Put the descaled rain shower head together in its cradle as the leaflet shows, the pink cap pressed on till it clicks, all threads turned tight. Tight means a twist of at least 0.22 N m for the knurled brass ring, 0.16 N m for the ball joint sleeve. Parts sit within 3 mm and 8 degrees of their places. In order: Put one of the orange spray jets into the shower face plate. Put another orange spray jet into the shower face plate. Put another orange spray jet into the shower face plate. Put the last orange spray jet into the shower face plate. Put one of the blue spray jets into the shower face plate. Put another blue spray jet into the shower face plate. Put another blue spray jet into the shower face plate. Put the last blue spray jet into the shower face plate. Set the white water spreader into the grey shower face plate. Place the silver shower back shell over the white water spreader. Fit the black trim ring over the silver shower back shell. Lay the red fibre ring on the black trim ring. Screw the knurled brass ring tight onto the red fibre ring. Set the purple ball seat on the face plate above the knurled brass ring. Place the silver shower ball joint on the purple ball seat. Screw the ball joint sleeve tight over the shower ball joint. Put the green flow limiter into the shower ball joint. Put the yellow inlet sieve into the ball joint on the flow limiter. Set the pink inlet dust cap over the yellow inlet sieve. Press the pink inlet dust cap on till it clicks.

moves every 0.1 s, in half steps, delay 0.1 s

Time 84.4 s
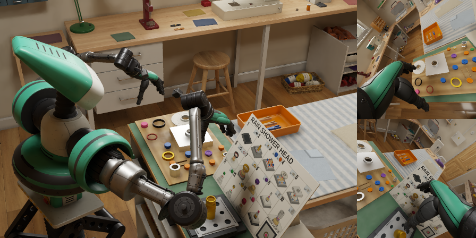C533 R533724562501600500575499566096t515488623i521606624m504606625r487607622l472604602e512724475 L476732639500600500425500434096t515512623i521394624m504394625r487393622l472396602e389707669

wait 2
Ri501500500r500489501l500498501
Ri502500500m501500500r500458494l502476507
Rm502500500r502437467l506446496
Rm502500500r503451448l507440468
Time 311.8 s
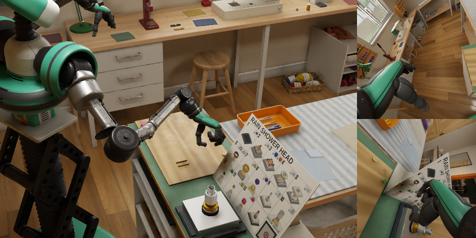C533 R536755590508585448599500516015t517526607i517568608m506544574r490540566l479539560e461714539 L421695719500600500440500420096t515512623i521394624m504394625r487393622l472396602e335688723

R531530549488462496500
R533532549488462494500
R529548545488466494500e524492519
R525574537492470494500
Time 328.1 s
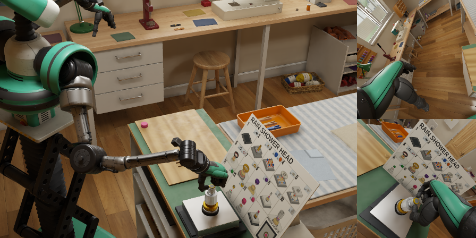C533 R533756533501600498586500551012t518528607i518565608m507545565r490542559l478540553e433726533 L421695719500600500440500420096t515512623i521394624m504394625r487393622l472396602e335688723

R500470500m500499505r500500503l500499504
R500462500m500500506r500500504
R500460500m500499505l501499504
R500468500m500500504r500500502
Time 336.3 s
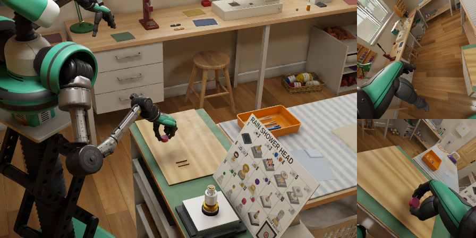C533 R492766618499600500584500554024t515527624i524566625m507567625r490542556l478542551e428727533 L421695719500600500440500420096t515512623i521394624m504394625r487393622l472396602e335688723

R552468399
R552470399500502500500
R552468399e466488487
R552468399e462514507
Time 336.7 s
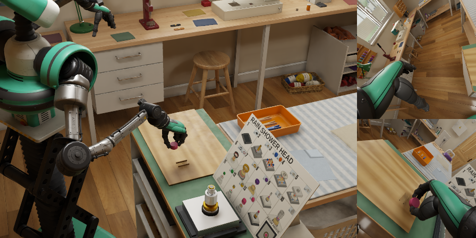C533 R502760598500600500585500553024t515527624i524566625m507567625r490543556l478542551e421720526 L421694719500600500440500420096t515512623i521394624m504394625r487393622l472396602e335688723

R550470399e472518513
R550470399
R550470399500502500500
R552468399
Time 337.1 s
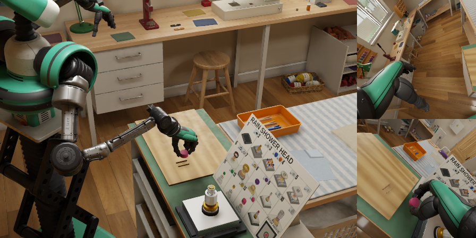C533 R512754577500600500585500553024t515527624i524566625m507567625r490543556l478542551e418721526 L421694719500600500440500420096t515512623i521394624m504394625r487393622l472396602e335688723

R552468399e518506504
R550468399e526508507
R550470401
R550468401
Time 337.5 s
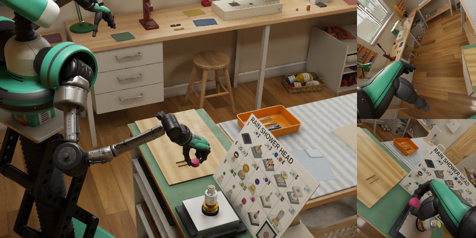C533 R521747556500600501585500552024t515527624i524566625m507567625r490543556l478542551e423720526 L421695719500600500440500420096t515512623i521394624m504394625r487393622l472396602e335688723

R550472401
R548482403
R542498413498502498500
R527518445
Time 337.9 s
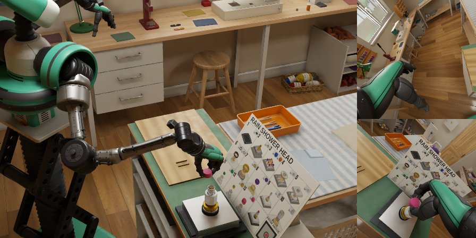C533 R531744537500600501585500552024t515527624i524566625m507567625r490543556l478542551e431716525 L421694719500600500440500420096t515512623i521394624m504394625r487393622l472396602e335688723

R513530476
R502524496
R500510500500500500500t500507498i499497499m499495498
hold
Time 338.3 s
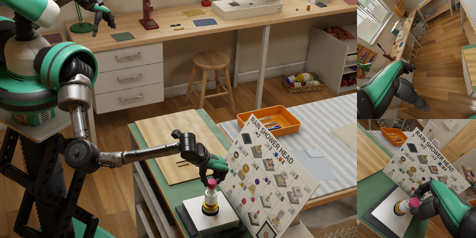C533 R532748534500600500586500551024t515527624i524566625m506567625r490543556l478542551e432717525 L421695719500600500440500420096t515512623i521394624m504394625r487393622l472396602e335688723

Rl500500501
Rm500496499
R498502500498500502500
R498506500496500504500
